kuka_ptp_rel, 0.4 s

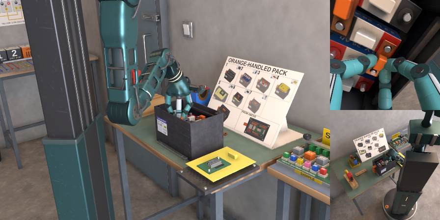R joints -71 -12 131 -17 -86 -152, 187 236 129, -6 -1 -100, -76 -64 6, 7, tips 0 -22 152, 6 3 151, -6 3 151. Torso joints 822. Base. Camera 351 -1003 630, -16 92 -35, 99 14 -7

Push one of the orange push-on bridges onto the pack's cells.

PTP_REL {A1 -0.26, A2 0.29, A3 2.84, A4 -0.14, A5 -2.86, A6 -0.64}
GRIP(0.0)
